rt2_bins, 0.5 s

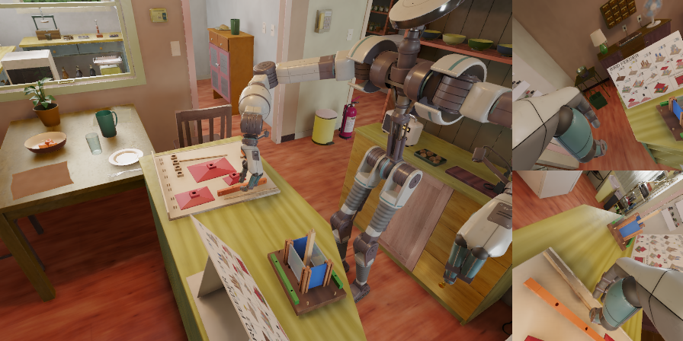R 674 -131 77, 35 -24 -90, 3 97 -25, 20, tips 21 38 153, 30 79 154, 6 80 154. L 579 633 347, 0 0 -100, -98 -20 0, 15, tips 21 -33 153, 23 -83 155, 8 -54 93. Base. Camera 1108 766 822, -40 -72 -56, -88 47 2

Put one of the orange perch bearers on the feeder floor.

0 132 108 113 129 129 112 208 128 123 129 128 131 129 128 129 128 128 128 128 128 128 128 224 128 128 128 128 128 128 128 128 128 128 128 128
